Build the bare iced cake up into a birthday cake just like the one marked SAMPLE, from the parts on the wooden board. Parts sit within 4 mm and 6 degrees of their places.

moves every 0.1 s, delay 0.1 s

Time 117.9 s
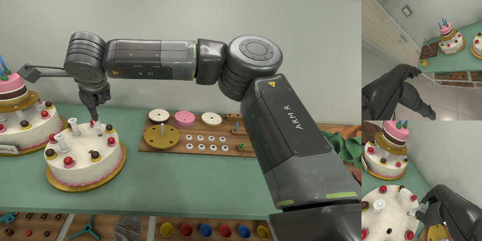C536 R442578357500600500455500589004t515534624i515562625m507544564r490542558l478541552e534528332 L366530257501600500557500418096t515512623i521394624m504394625r487393622l472396602e382527173 E465530

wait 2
R501500500
R501502500
R501503500
R501503500
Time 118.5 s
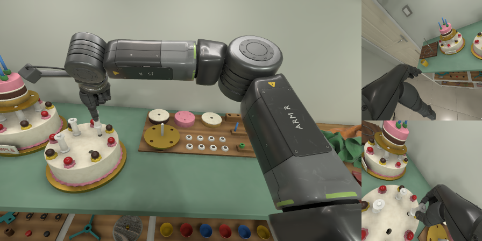C536 R442579357500600500455500589004t515534624i515562625m507544564r490542558l478541552e534528332 L366530257501600500557500418096t515512623i521394624m504394625r487393622l472396602e382527173 E465530

R501503500
R502504499
R502505499
R502505499
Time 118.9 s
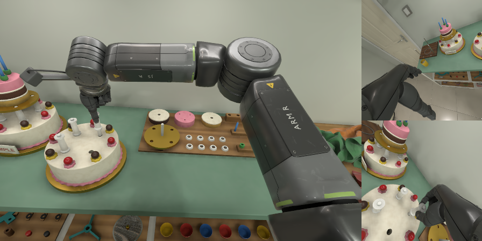C536 R442581357500600500455500589004t515534624i515562625m507544564r490542558l478541552e534529333 L366530257501600500557500418096t515512623i521394624m504394625r487393622l472396602e382527173 E465530

R502505499
R502505499
R502505500
R501505500
